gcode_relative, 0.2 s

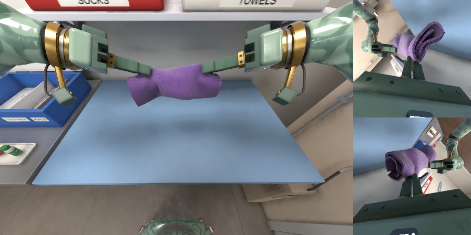R 471 -75 1092, 28 87 -41, -75 47 47, 6. L 466 75 1091, 28 -86 -43, 73 48 -49, 6. Base. Head 0 50. Camera 206 0 1230, 64 0 -77, 0 -100 0

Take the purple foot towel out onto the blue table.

T1 G91 G1 X2.2 Y-1.4 Z-11.3 A11.4 B14.0 C-3.4 S3.4
T2 G91 G1 X2.3 Y1.0 Z-10.5 A-11.3 B13.2 C3.9 S4.6
